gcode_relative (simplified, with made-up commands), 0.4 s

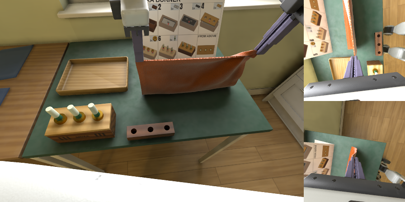R 560 -302 1026, 15 3 -99, -96 -22 -16, 4. L 472 81 1034, 16 3 -99, -96 -22 -16, 2. Base. Head 6 55. Camera 142 8 1282, 57 6 -82, 11 -99 0

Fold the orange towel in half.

T1 G91 G1 X-59.3 Y-13.7 Z-59.8 A-1.3 B6.2 C-0.2 S0.0
T2 G91 G1 X-58.8 Y-13.6 Z-59.6 A-1.0 B6.5 C0.0 S0.0
